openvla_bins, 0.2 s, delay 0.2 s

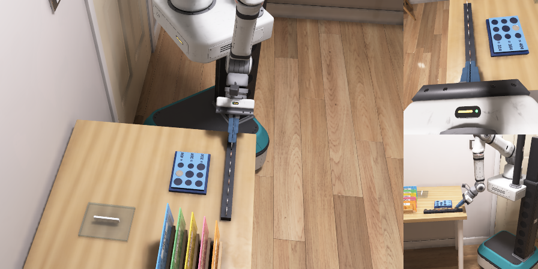R 92 12 1370, -8 99 9, -100 -8 5, 1. Base. Camera 1123, 0 -62 -78

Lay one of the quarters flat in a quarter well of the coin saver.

121 132 121 142 109 137 0 128 128 128
